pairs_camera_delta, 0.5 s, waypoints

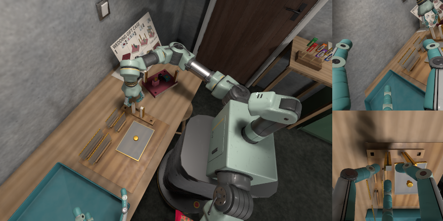R -179 -56 896, -13 49 86, 54 76 -35, 36, tips 0 -26 147, 23 13 147, -23 13 147. L -207 292 507, -49 -75 43, 85 -31 42, 142, tips 0 82 147, 71 -41 147, -71 -41 147. Camera 928, 13 -49 -86

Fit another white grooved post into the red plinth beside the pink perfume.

R: position x=-4 y=+16 z=+31 grip=+1 thumb thumb_x=+0 thumb_y=+0 thumb_z=+0 index index_x=+0 index_y=+0 index_z=+0 middle middle_x=+0 middle_y=+0 middle_z=+0 | L: position x=+0 y=+0 z=+0
